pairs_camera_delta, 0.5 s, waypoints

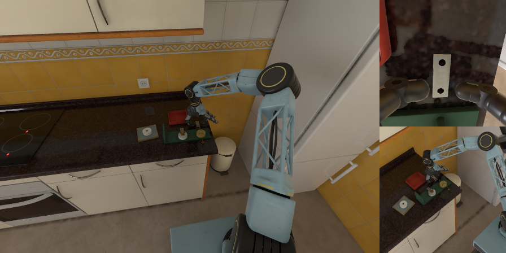R 59 -18 1097, 14 69 71, 98 -20 1, 31, tips 0 -29 157, 30 122 160, 0 26 160, -30 124 157. Camera 764, 0 -72 -70

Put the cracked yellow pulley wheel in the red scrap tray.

position x=+0 y=-21 z=-20 grip=-1 thumb thumb_x=+0 thumb_y=+0 thumb_z=+0 index index_x=+0 index_y=+3 index_z=-3 middle middle_x=+0 middle_y=+0 middle_z=+0 ring ring_x=+0 ring_y=+0 ring_z=+0
